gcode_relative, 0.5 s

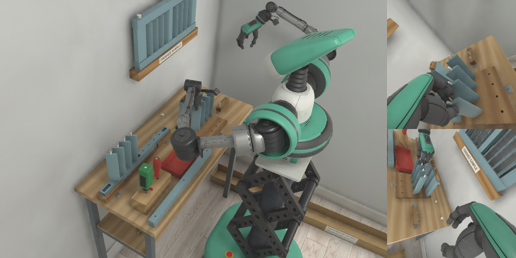R 398 -480 318, 0 0 -100, 70 72 0, 37, tips 14 21 124, 24 73 125, 6 74 126, -10 40 66, -22 39 60. L 446 -56 173, 1 0 -100, -35 94 0, 5, tips 16 -38 124, 22 -58 124, 4 -57 123, -10 -40 67, -22 -39 60. Base. Camera -171 1174 1291, 33 -66 -68, -86 -50 6

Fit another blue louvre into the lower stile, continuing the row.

T1 G91 G1 X0.0 Y0.0 Z0.0 A0.0 B0.0 C0.0 S37.6
T2 G91 G1 X0.5 Y0.6 Z15.1 A0.0 B0.0 C0.0 S0.0
T2 M100 (middle) -0.2 1.3 -1.1
